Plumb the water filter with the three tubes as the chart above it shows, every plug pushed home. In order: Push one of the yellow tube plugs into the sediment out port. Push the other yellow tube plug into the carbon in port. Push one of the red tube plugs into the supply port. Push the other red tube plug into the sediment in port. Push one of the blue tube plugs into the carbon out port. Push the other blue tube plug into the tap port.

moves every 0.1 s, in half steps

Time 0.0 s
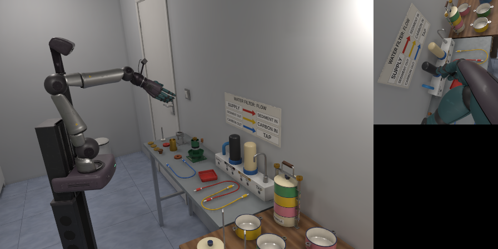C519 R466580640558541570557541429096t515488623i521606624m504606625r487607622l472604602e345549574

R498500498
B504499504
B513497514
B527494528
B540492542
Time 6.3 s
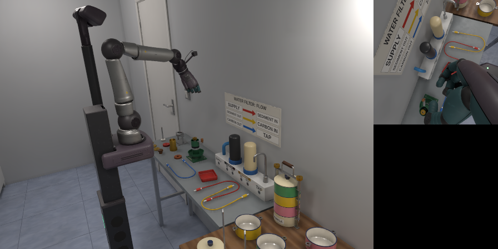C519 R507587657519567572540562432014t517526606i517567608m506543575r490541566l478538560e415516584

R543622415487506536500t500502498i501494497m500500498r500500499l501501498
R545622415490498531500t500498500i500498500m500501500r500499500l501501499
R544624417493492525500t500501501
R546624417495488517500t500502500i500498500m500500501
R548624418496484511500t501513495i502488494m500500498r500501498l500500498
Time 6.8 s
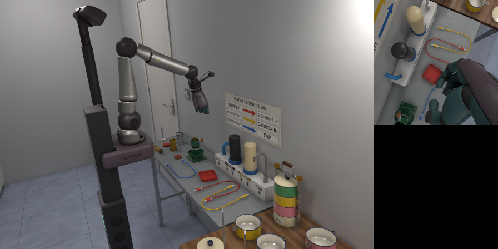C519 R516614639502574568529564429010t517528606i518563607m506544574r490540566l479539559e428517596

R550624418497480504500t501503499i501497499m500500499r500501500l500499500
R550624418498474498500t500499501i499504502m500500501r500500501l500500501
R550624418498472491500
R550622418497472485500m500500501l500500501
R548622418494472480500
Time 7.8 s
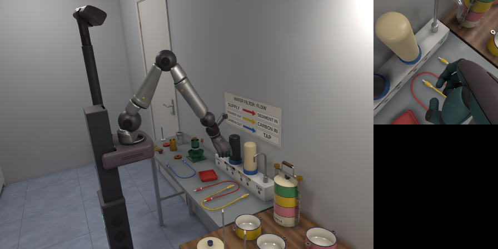C519 R537667604497582557565545439010t517529606i518565608m506544574r490540566l479539560e473534589

R546616421476494467500
R543616423473502468500
R543616425471512470500
R541616424469522470500
R537606432471528472500
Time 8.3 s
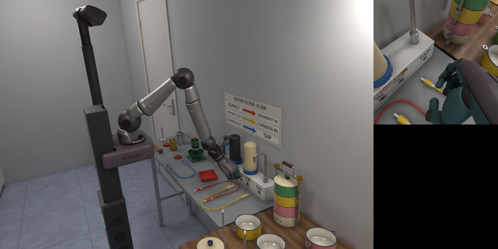C519 R547693586518591538567517428010t517529606i518565608m506544574r490540566l479539560e492555580

R534592441475532473500
R529570455482528478500
R521548467487522483500
R514528482492514490500
R505512493
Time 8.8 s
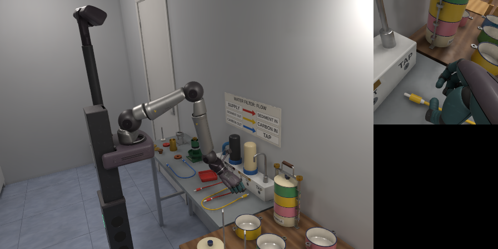C519 R552705577533591524556501417010t517529606i518565608m506544574r490540566l479539560e502573586

R502502498498504498500
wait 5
R498498502
hold
hold
R501516504
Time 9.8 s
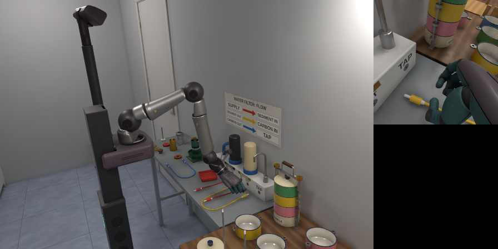C519 R552706577535591523555500416010t517529606i518565608m506544574r490540566l479539560e502573587

R506536509500502498500
R511556514
R513564517
R510558512500502500500
R505548507
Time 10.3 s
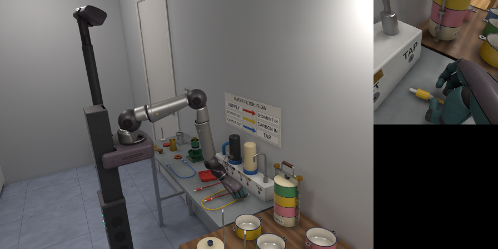C519 R555716580535591522554500416010t517529606i518565608m506544574r490540566l479539560e505584589

R502534502
R500524502
R500512500
hold
hold
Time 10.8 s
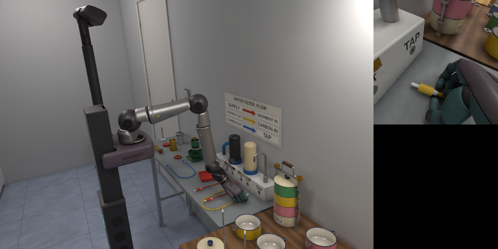C519 R555721580535591522553500415010t517529606i518565608m506544574r490540566l479539560e506589590

Rt501505500i501495500
Rt500505500
hold
Ri500495500
Ri500495500
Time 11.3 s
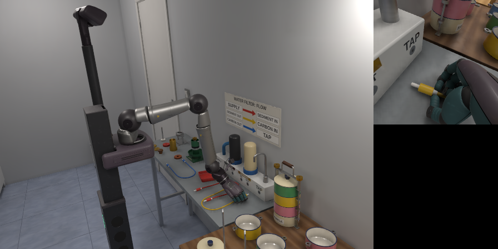C519 R555721580535591522553500415002t517534606i518558608m506544574r490540566l479539560e506589590

Rt500501500i500495500
Rt500502500i501495500
Rt500499500i500499500
Rt501510495i502490494m500500498r500500498l500500499
Rt503520488i504482487m500500497r500500497l501500497
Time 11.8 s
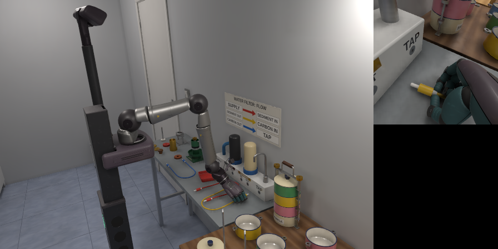C519 R555721580535591522553500415000t518536606i519554607m506543573r490540565l478539559e506589590

R498496500t503523485i505479484m500500497
R498476500t502519489i504483488m500500497r500500497l501501497
R494454499t502514492i503486491m500500497r500500497l501501497
R478434500500502500500t501512494i502488493m500500497r500500497
R464428507500506500500m500500497r500500497l500500498
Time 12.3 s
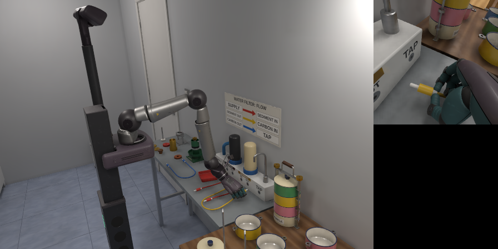C519 R554714580535591522553500415000t518537606i520554608m507544568r490540561l479540555e505583590

R475444544500508502500m500500497r500500497l500500498
R499470581500510502500t502514492i502486491m500500497l500500498
R510504585497512506500t502517490i502484489m500500497r500501498l500501498
R508524565495514507500t501513493i501487492m500500497r500501498l500501498
R504532533497512507500m500501498
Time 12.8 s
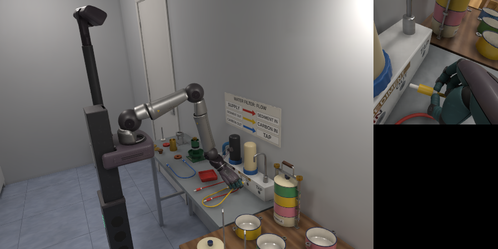C519 R553711593534592517545500411000t518537606i520554608m507544564r490541557l479541552e503578604

R503528515i502487492r500501499l500501499
R506518503m500501499
hold
Rr499502499
hold
hold
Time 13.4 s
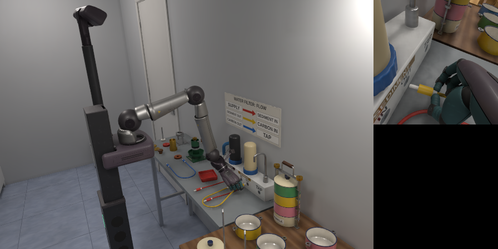C519 R554715594533593516544500410000t517537606i519554608m507545562r490543556l478542551e503582607

hold
hold
hold
R496498497
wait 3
R502498500497508504500
R504498501497514506500
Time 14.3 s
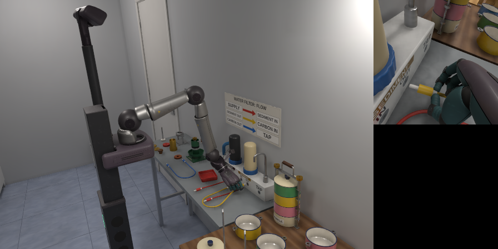C519 R554714594533593516543500410000t517537606i519554608m507545562r490543556l478542551e503582607

R506498503497518507500
R505498505497518507500
R509498508
R513498509
R515498509
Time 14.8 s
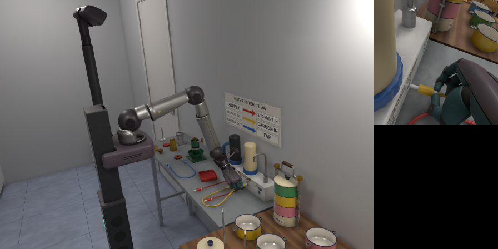C519 R556714595530595510533500406000t517537606i519554608m507545562r490543556l478542551e503582609

R516496511
R516496511
R520496514t503515491i503485490
R521496516t503518489i503482488
R521496516t503520487i504480486
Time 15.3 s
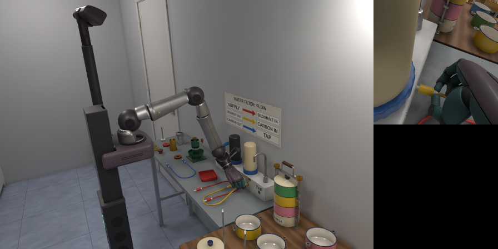C519 R558714597530595510533500406000t517537606i519554608m507545562r490543556l478542551e503584609

R527494519t504523485i505478484
R530494522t505525483i506476481
Rt505525481i506475479
R523494519t505525481
hold
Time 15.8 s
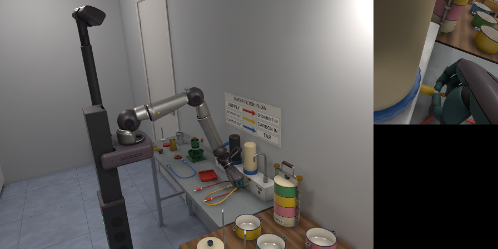C519 R560714597530595510532500405000t516538606i519555608m507545562r490543556l478542551e503584608

hold
R511496506500500500500t505524482i506475480
R498498498t504518488i504482487m500499503r500499502l500499501
R497500495t502504498i501497496m500498507r500498506l500499503
R495496495t501492502i499509500m500500508l501497506
R489480494t501489502i498510500m500500509l501498507
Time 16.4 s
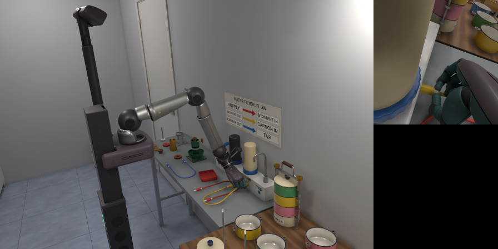C519 R559714598530595510532500405000t516537605i519557607m507543569r490541561l478540554e503584609

R481462490t502489503i499510500r500500502
R468444488t500495500i499504500r500500502
R454438493500498498500t500500499r500500502e475434512
R432454514501494494500r500500502l500500501e472444529
R412478536504490489500i500499500r500500502
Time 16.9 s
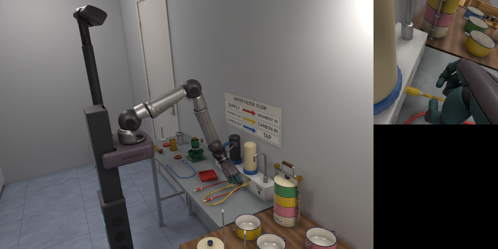C519 R552704596531595510533499406011t518528607i517566608m507544574r490541564l479539559e499573610

R405500547507488487500
R414508547506488489500
R436510535506490491500
R457508524
R477504512
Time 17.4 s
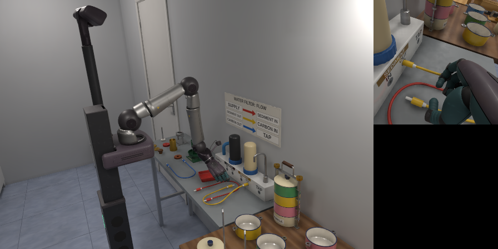C519 R537705606537591516540500408011t518529607i517565607m507544574r490541565l478539560e497572617

R489502504500498498500
R496500499
hold
hold
R504518501500502500500t500501500
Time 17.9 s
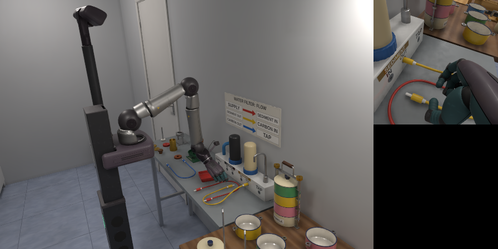C519 R536705606538591517541500409011t518529607i517565607m507544574r490541565l478539560e497573618

R510538502t500505498i501495498m500500499l501500499
R515558505500504502500t500502500i500498500m499500500l501500500
R515564505t500506498i501494498m500500499r500500499l500500499
R512558502t500499501i500501501m500500501r500499501l500500501
R508546502t501504498i501495498m500500499r500500499l500501499
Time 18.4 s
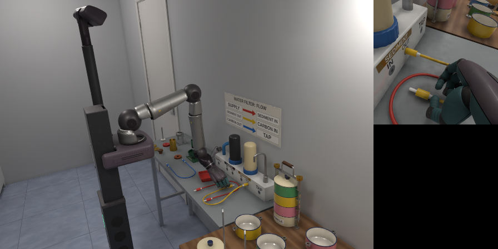C519 R538716607537592516539500408004t518534605i518561606m506543574r490540565l478539559e500583619

R504532499500502498500t500497501i500502501m500500501r500500501l501500500
R502522500
R498514500i499503502l500500501
hold
hold
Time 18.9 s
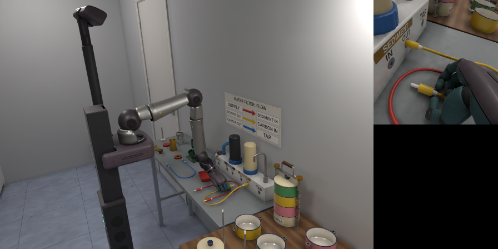C519 R539721608538591515538499408007t518531606i518563608m506543574r490540566l479539560e501588620

hold
Rt500505500i501495500
hold
Ri501495500
Ri500495500
Ri500495500
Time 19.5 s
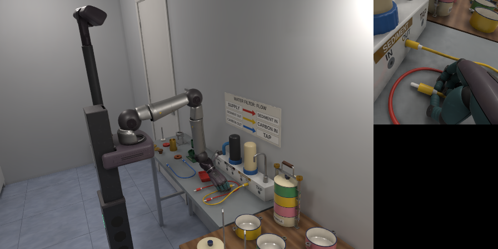C519 R539721608538591515538500408000t518535606i519557608m506543574r490540566l478539560e501588620

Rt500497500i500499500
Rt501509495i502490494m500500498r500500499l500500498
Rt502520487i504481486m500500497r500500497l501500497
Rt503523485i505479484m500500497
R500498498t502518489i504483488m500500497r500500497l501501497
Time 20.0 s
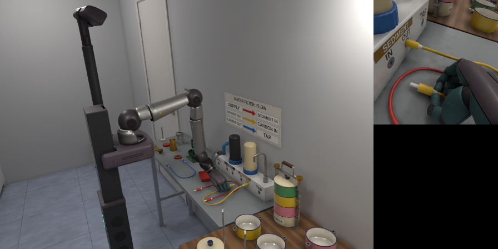C519 R539721608538591515538500408000t518537605i519554607m507543572r490540564l479539557e501588620

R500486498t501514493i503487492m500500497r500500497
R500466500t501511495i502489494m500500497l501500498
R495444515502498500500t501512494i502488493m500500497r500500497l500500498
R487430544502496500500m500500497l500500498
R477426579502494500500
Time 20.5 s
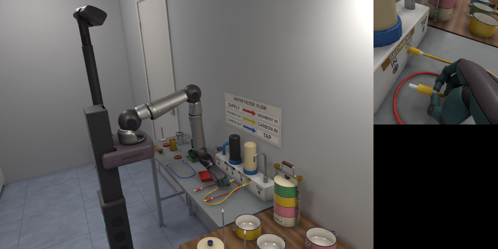C519 R539714610538591516539500408000t518537606i520554608m507544567r490540560l479540554e499581620

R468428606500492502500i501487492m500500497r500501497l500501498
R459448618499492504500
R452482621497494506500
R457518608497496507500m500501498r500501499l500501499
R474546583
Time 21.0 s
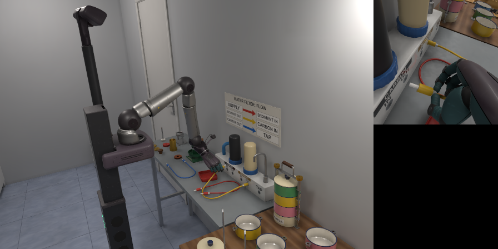C519 R531706634534592517544500410000t518537606i520554608m507544564r490541557l478541552e491574631

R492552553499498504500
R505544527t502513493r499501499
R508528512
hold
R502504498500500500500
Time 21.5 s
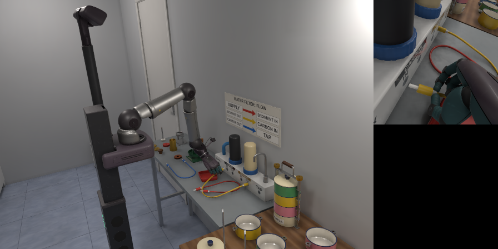C519 R531714642532593517544501410000t517537606i520554608m507545563r490543556l478542551e492583635

R500500498
hold
hold
hold
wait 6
R500498498497506504500
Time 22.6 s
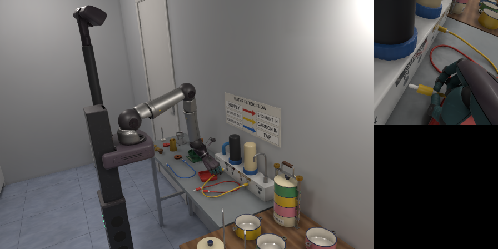C519 R531714642532593516544500410000t517537606i520554608m507545563r489543556l478542551e492583635

R502498498496512509500
R504498499496518511500
R504498501495518513500
R502498500495516513500
R502496500496514511500
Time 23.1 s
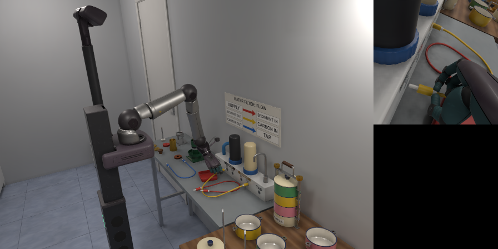C519 R531714642526596510534501406000t517537606i520554608m507545563r489543556l478542551e494584632

R508498502
R511498504
R517498507
R517496509
R519496510
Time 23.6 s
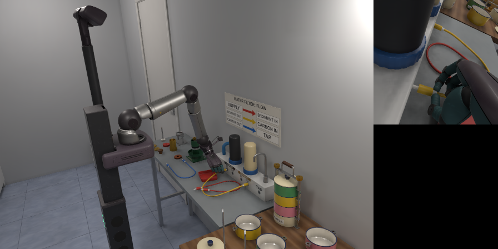C519 R534714643524597508531500405000t517537606i520554608m507545563r489543556l478542551e495585630

R520496510t502514492i502486491
R522496510t503517490i503484489
R522496512t503519488i503481487
R526496513t505521486i505479485
R528494515500500498500t505524484i505477482
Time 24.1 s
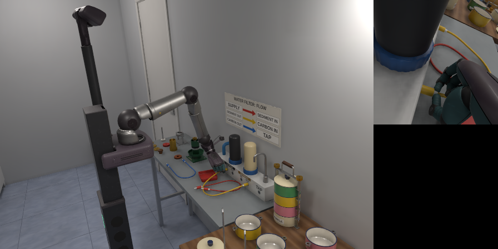C519 R536714644523597508531500405000t516537605i519554608m507545563r489543556l478542551e496587630

R524494513t506526481i506476479
Ri506475480
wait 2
R510496502500500500500t506522484i506477482m500500501r500500501
R499498496t504512493i503489492m500499505r500499502l501498502
R497498495t503497499i500505498m500499506r500498505l501498506
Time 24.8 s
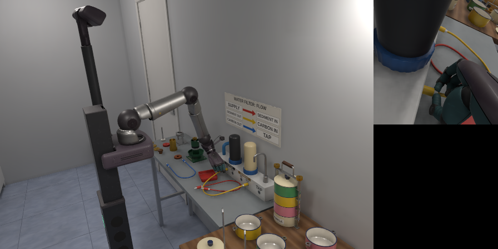C519 R536714644524597507530500405000t516538606i519554608m507544564r490542557l478541552e496587630

R495496495t502491502i499511500m499499510r500498508l501498507
R489480492t502489503i498511500
R482460486t502490503i499508501r500500504l500500503
R473444481502492500500t500497499i499502500r500500502
R468438474502482498500t500501498i500499500l500500501
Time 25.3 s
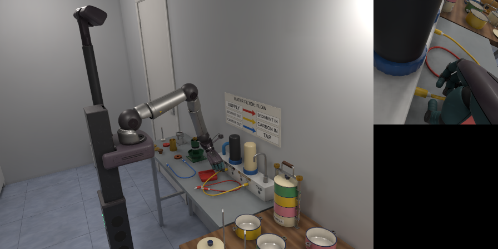C519 R534709643524597508531500405013t518527608i517566608m506543574r490540565l478539559e495581629

R470448464505460497500
R474464456507442493500
R477484451507430493500
R479494451509424494500
R481502452509422496500e518484448
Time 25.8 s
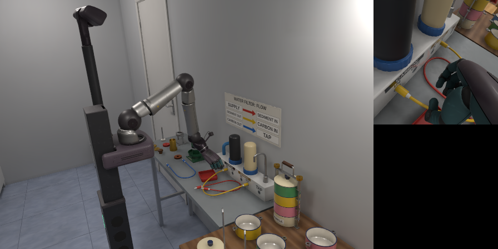C519 R529702635522595521566501425011t518528606i517565608m506543574r490540566l478539560e491568626

R480504453509422496500e539498412
R482504454509420496500e546508389
R482502456509418496500e546512368
R484502456509416496500e537514358
R484502454509416496500e529514351
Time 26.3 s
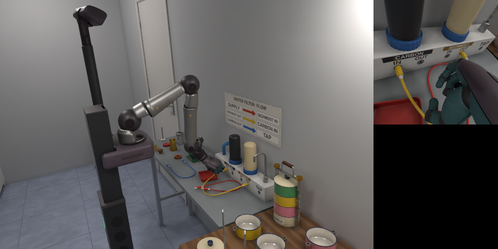C519 R525703626507593535597502474011t518529606i517565608m506543574r490540566l478539560e499568604

R484502454509416496500e516512350
R484502454507416497500
R486502455505416497500
R488502455505418497500e491510388
R489502453503418496500e494508438
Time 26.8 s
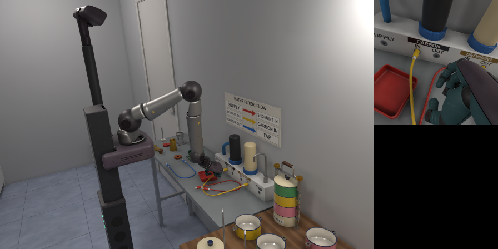C519 R520703617486592538594501534011t518529606i517565608m506543574r490540566l478539560e500570575

R489502453500418498500e499508482
R486502455498418498500e506510511
R482502458500418500500
R481502462500426502500
R482502466500436502500
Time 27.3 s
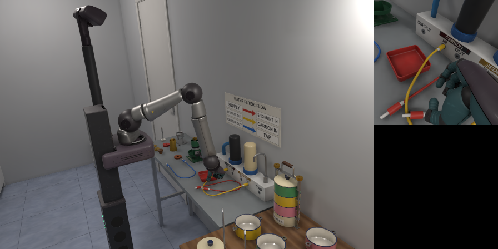C519 R518704608470592526564499577011t518529606i517565608m506543574r490540566l478539560e501573576

R486502475498452500500
R491500484500466500500
R494500491
R497500495500492500500
hold
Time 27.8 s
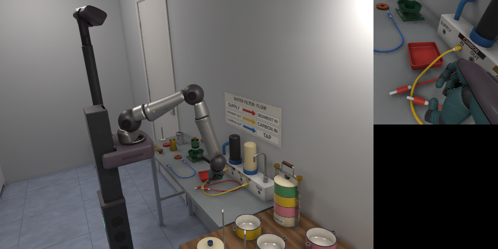C519 R515704604463592516539500592011t518529606i517565608m506543574r490540566l478539560e502575579

R498498500
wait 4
R500500502
hold
hold
R498498502
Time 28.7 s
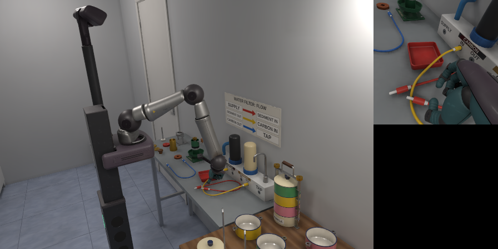C519 R515704604463592515539500592011t518529606i517565608m506543574r490540566l478539560e502575580

hold
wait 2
R496520501502494502500
R491540502503488505500t500505499i501495498m500501499r500500499l501500499
R489562504503482507500t500502500i500498500m500501500r500500501l501500500
R489566502503482507500t500506498i501494497m500500499r500500499l500500499
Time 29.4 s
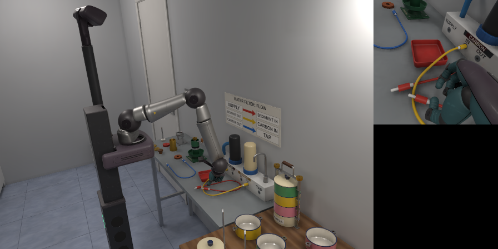C519 R514710604461591514534500594007t518531606i518563607m506544573r490540565l479539559e504581581

R489560502501486504500t500499501i500500501m500500501r500500501l500500501e516568503
R491550502t500504498i501495498m500500499r500500499l500500499
R493534503t500498501i500502501m500500501r500500501l500500501
R496524501500500500500
R498514500i499503502
